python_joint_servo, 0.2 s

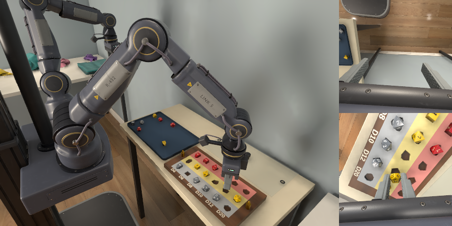R joints 11 38 -37 88 9 48 4, 429 -491 837, 0 0 -100, 75 66 0, 22. L joints -12 2 -20 103 -20 73 -3, 371 329 1039, 0 0 -100, 0 100 0, 110. Torso joints 486. Base. Camera 32 -793 1363, 46 74 -49, 84 -53 -2
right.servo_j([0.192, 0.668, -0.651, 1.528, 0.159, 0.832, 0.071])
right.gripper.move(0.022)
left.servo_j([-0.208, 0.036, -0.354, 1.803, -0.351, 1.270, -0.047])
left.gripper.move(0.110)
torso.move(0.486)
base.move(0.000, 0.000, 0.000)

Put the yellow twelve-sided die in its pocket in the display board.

right.servo_j([0.214, 0.697, -0.635, 1.532, 0.172, 0.798, 0.061])
right.gripper.move(0.000)
